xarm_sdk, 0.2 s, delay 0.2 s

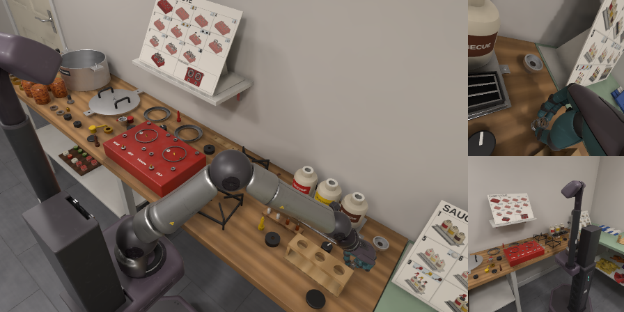R 503 -491 35, 0 0 -100, 64 -77 0, 16, tips 15 28 125, 24 58 126, 7 60 126, -10 41 66, -21 39 60. Base. Camera -200 -519 942, 60 46 -65, 64 -77 5
arm.set_servo_cartesian([503.0, -490.8, 35.4, -179.9, -0.1, 39.9])
arm.set_gripper_position(137)
arm.move_thumb(14.8, 28.5, 124.7)
arm.move_index(23.9, 58.4, 125.9)
arm.move_middle(6.5, 59.6, 125.9)
arm.move_ring(-9.8, 40.5, 66.0)
arm.move_little(-20.9, 38.8, 59.6)
base.move(0.0, 0.0, 0.0)

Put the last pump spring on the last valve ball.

arm.set_servo_cartesian([503.2, -490.9, 43.6, -179.9, -0.1, 40.2])
arm.set_gripper_position(5)
arm.move_thumb(15.8, 40.0, 121.9)
arm.move_index(22.7, 53.1, 123.8)
arm.move_middle(6.5, 57.5, 123.8)
arm.move_ring(-9.8, 40.5, 61.0)
arm.move_little(-20.0, 39.3, 55.4)
